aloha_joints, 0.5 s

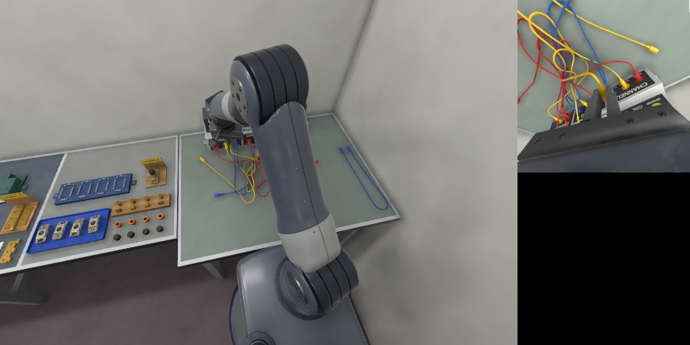R joints -17 44 79 -12 46 43, 588 129 151, 24 -8 -97, 31 95 0, 11. Torso joints 538. Base. Camera 12 139 753, 56 -12 -82, -20 -98 0
[-0.299, 0.766, 1.380, -0.205, 0.800, 0.745, 0.10, 0.538, 0.000, 0.000, 0.000]

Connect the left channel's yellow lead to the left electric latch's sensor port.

[-0.354, 0.947, 1.060, -0.115, 0.895, 0.419, 0.00, 0.538, 0.000, 0.000, 0.000]
